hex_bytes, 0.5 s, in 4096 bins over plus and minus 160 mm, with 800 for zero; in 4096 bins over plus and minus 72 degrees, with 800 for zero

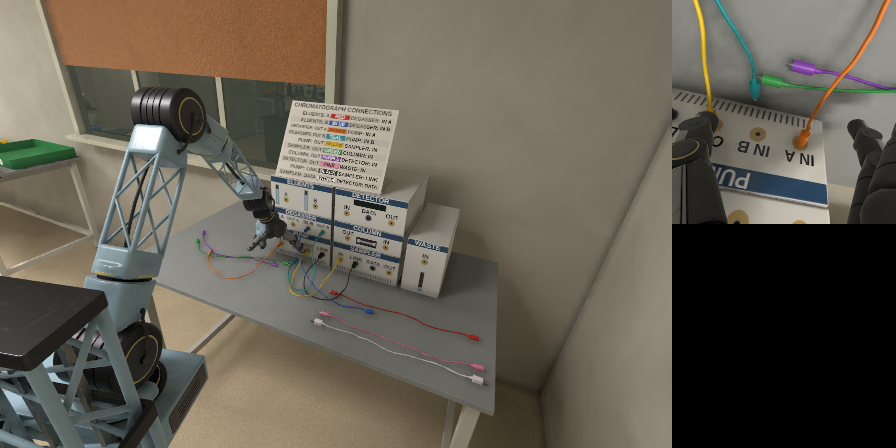R -196 702 1172, 21 91 37, -96 10 28, 152, tips 0 -89 176, 30 125 157, 0 88 178, -30 124 157. Base. Camera 774, 2 45 89, 100 -4 0

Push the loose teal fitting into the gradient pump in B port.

7C18867B076282886B36E8008A680780080080080072A806800800800800800800
